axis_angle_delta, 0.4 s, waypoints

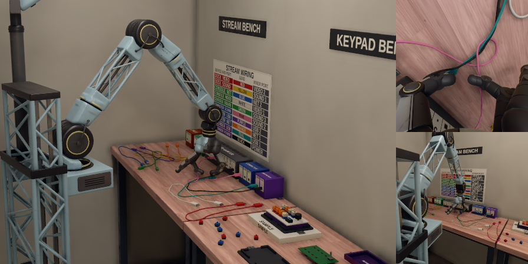R 669 -55 19, -3 4 -100, -68 74 5, 24, tips 0 -25 158, 30 125 157, 0 22 160, -30 122 160. Base. Camera -899 -2158 818, 57 79 -23, 81 -58 1

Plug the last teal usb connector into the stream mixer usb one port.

position: -0.4 -1.6 -0.1; rotation: 0.06 0.03 -1.00 15.8; gripper: 2.4; index: 0.0 0.0 0.0; middle: 0.0 0.0 -0.1; ring: 0.0 0.3 -0.3
base: 0.0 0.0 0.0
